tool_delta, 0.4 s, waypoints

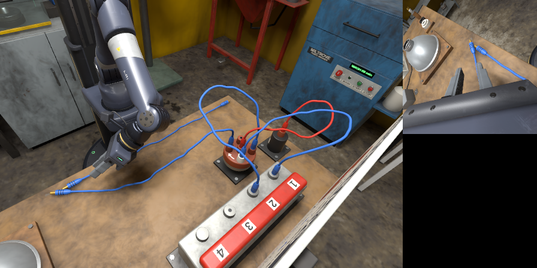R -253 566 357, -72 63 -30, -15 29 95, 28. Base. Camera 661, 5 74 67, 100 -7 0

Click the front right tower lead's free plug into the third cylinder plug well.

R497500566476513476500 B500500500
